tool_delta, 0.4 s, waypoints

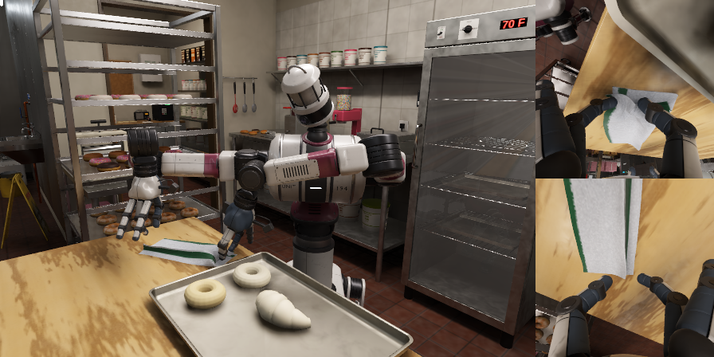R -327 367 924, 0 100 0, -24 0 -97, 36, tips 0 -27 145, 23 102 129, 0 26 147, -23 102 129. L -110 433 903, -32 94 8, -37 -4 -93, 29, tips 0 28 143, 23 -97 134, 0 -18 142, -23 -98 133. Camera 1350, 0 24 97, 100 0 0

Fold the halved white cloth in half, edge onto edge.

R500500500500500500499t500500500i500500500m500500500r500500500 L500500500500500500491t500493500i500510506m500502502r500510507
